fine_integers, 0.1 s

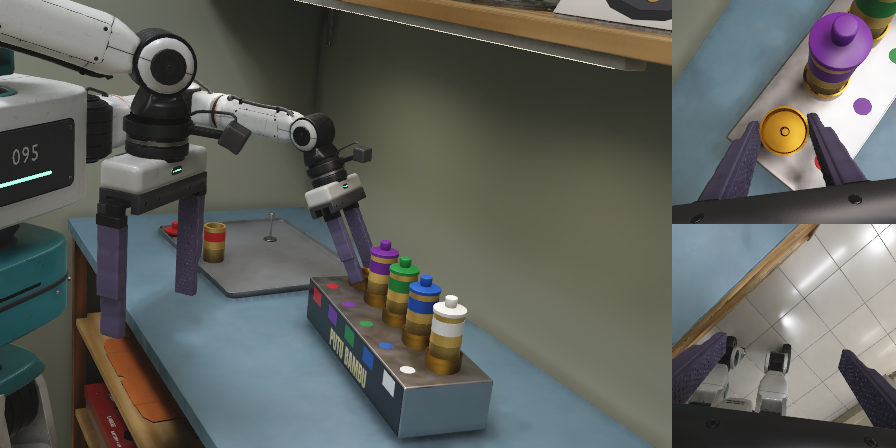R 424 -121 260, 0 0 -100, 0 -100 0, 128. L 450 505 111, 48 -3 -88, -6 -100 0, 53. Base. Camera 911 -870 637, -34 89 -29, 92 38 9
42383,-12075,26036,-31414,-4,-4,12800,44951,50501,11127,30324,-950,7678,5296,0,0,0

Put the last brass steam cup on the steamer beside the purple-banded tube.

42372,-12085,26038,-31411,-9,-7,12800,44846,50512,11127,30328,-954,7683,6495,0,3,1
